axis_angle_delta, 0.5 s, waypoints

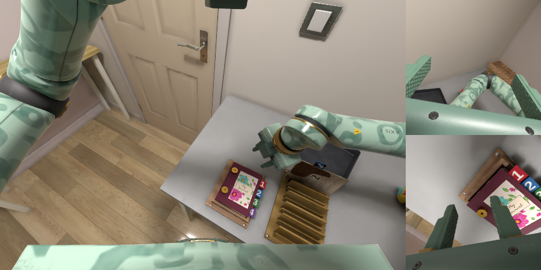R 374 -184 140, 21 15 -97, -91 -34 -25, 45. L 354 -117 575, 15 -99 -7, -96 -16 23, 110. Base. Head 0 54. Camera 129 0 595, 59 0 -81, 0 -100 0

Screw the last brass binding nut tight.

done
